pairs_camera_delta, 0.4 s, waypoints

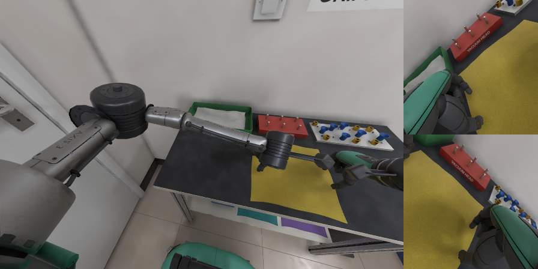R 409 132 429, 6 69 72, 14 -72 68, 30, tips 15 16 124, 15 78 125, 6 44 75, -10 40 66, -21 39 60. L 206 93 477, 5 68 73, -31 70 -64, 30, tips 15 -15 124, 15 -78 125, 6 -43 74, -10 -40 66, -21 -39 59. Base. Head 14 35. Camera 445, -5 -68 -73

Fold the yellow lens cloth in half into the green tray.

R: position x=+0 y=+6 z=+9 rotation rx=-0.1 ry=+0.2 rz=+0.2 grip=+1 thumb thumb_x=+0 thumb_y=+0 thumb_z=+0 index index_x=+0 index_y=+0 index_z=+0 middle middle_x=+0 middle_y=+0 middle_z=+0 little little_x=+0 little_y=+0 little_z=+0 | L: position x=+0 y=+8 z=+9 rotation rx=+0.5 ry=+0.0 rz=+0.0 grip=-1 thumb thumb_x=+0 thumb_y=+0 thumb_z=+0 index index_x=+0 index_y=+0 index_z=+0 middle middle_x=+0 middle_y=+0 middle_z=-1 ring ring_x=+0 ring_y=+0 ring_z=+1 little little_x=+0 little_y=+0 little_z=+0 | base forward=+0 left=+0 turn_left=+0.0
